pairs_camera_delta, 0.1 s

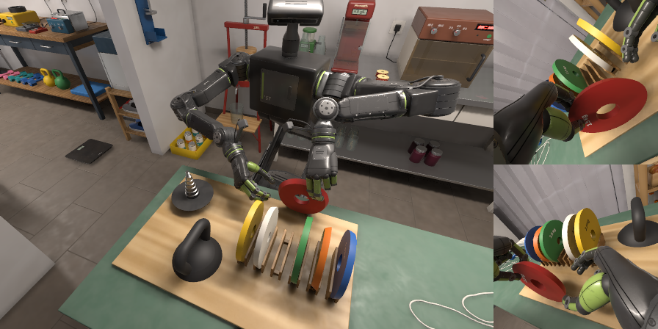R 65 72 733, 84 54 9, -33 64 -70, 48, tips 15 15 125, 23 78 125, 6 78 126, -10 40 66, -22 39 60. L 201 79 674, 25 85 46, 41 -53 74, 8, tips 16 -36 124, 26 -58 125, 7 -59 126, -10 -42 56, -22 -42 51. Base. Camera 637, -1 -74 -67

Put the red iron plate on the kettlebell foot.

R: position x=+3 y=+1 z=+1 rotation rx=+0.3 ry=+0.2 rz=-0.2 grip=-1 thumb thumb_x=+0 thumb_y=+0 thumb_z=-1 index index_x=+1 index_y=+0 index_z=+0 middle middle_x=+0 middle_y=-1 middle_z=+0 ring ring_x=+0 ring_y=+1 ring_z=+0 little little_x=+0 little_y=+0 little_z=+1 | L: position x=+1 y=+0 z=-1 rotation rx=-0.2 ry=+0.0 rz=-0.2 grip=-8 thumb thumb_x=+0 thumb_y=-35 thumb_z=-18 index index_x=-5 index_y=+20 index_z=-8 middle middle_x=-2 middle_y=+17 middle_z=-10 ring ring_x=+0 ring_y=+0 ring_z=+0 little little_x=+0 little_y=+0 little_z=+0 | base forward=+0 left=+0 turn_left=+0.0
